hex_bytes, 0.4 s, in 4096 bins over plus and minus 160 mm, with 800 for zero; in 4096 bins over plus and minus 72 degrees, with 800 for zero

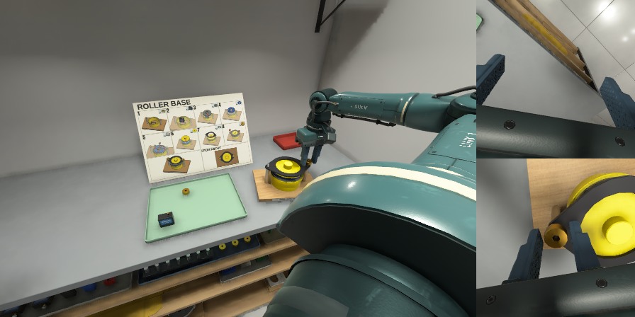R 244 383 536, 1 100 -1, -96 0 -29, 32. L -372 172 116, 0 100 0, -67 0 -74, 110. Base. Head -48 35. Camera 495, 0 57 82, 100 0 0

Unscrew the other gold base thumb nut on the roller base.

8008008007FC805D43B63800800800800800800000800800800800800
